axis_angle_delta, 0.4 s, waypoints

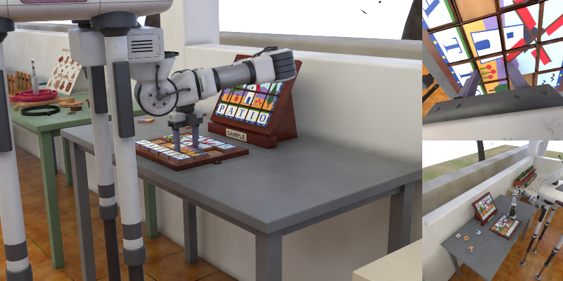R 419 291 39, 1 1 -100, 97 25 1, 61. Base. Camera -146 -1365 512, 36 90 -25, 93 -37 -3

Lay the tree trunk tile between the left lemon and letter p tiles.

position: 0.0 0.0 0.8; gripper: 6.5
base: 0.0 0.0 0.0
